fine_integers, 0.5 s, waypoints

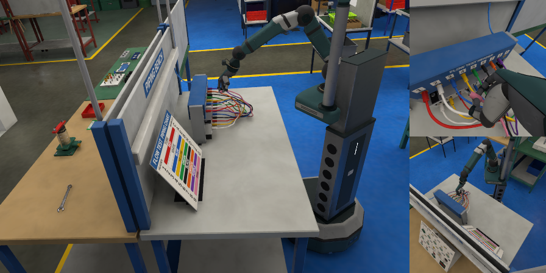R 387 495 219, -37 42 -83, 91 0 -41, 1, tips 18 35 106, 19 57 107, 7 45 62. Base. Camera -883 1355 964, 72 -41 -55, -54 -84 -9
38699,49484,21881,-18823,-17178,-110,95,1784,3499,10566,1851,5684,10749,667,4504,6243,0,0,0

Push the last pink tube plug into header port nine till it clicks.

48783,42979,21881,-21364,-13194,-87,42,2137,5198,9567,2251,4082,9648,667,4507,6234,19,1,10
